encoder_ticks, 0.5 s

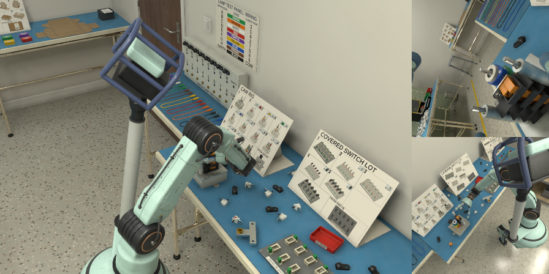R joints -37 27 108 87 66 39, 252 508 199, -40 88 -25, 9 -24 -97, 142, tips 0 -82 147, 71 41 146, -71 41 147. Torso joints 189. Base. Camera 88 -1042 1284, 7 83 -55, 100 -9 -1
1626,2352,3278,3039,2798,2493,142,0,-82,147,71,41,146,-71,41,147,189,0,0,2048

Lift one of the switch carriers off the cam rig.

1603,2372,3266,3053,2782,2480,142,0,-82,146,71,41,146,-71,41,146,189,0,0,2048
